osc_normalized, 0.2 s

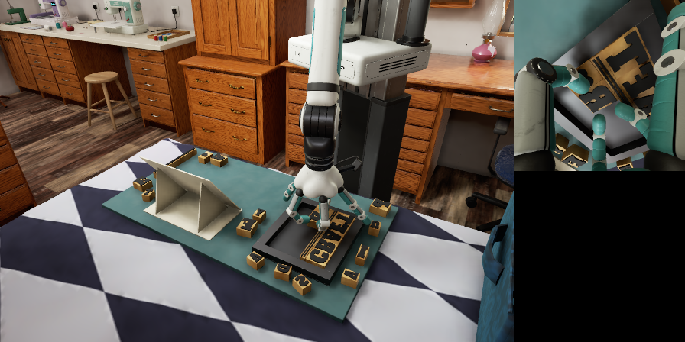R 406 367 37, -4 -1 -100, 89 46 -4, 43, tips 0 -32 133, 105 -34 136, 17 24 133, -17 23 133, -100 -32 139. Base. Camera 847 866 567, -42 -74 -52, -86 51 -4

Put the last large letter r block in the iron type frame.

[-0.002, 0.002, 0.048, -0.001, 0.001, -0.007, 0.49, 0.000, 0.019, -0.004, 0.049, -0.012, -0.043, -0.014, -0.023, 0.000, 0.014, -0.019, 0.000, -0.079, -0.025, -0.063, 0.000, 0.000, 0.000]
